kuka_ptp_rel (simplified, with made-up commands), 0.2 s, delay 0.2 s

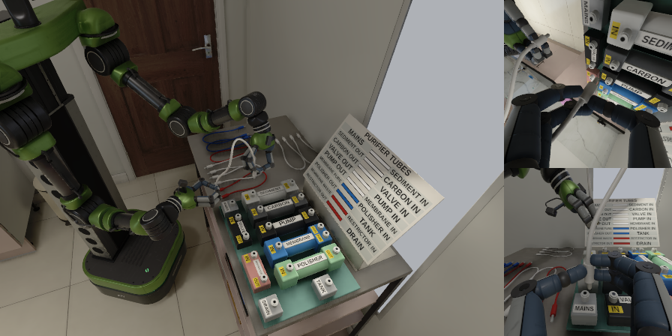R joints 11 5 109 86 -88 20, 612 -108 1021, 81 58 1, 58 -81 9, 4, tips 0 -10 125, 12 11 130, -12 12 131. L joints -12 50 74 12 -92 -113, 729 -50 1057, -5 -74 -67, 78 39 -49, 0, tips 0 7 128, 12 -15 132, -12 0 127. Torso joints 549. Base. Camera 861 -727 1757, -15 70 -70, 98 22 1

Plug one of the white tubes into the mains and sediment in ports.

R: PTP_REL {A1 0.06, A2 0.01, A3 -0.03, A4 0.05, A5 -0.04, A6 -0.02}
R: GRIP(0.0)
SET_base({forward 0.0, left 0.1, turn_left 0.06})
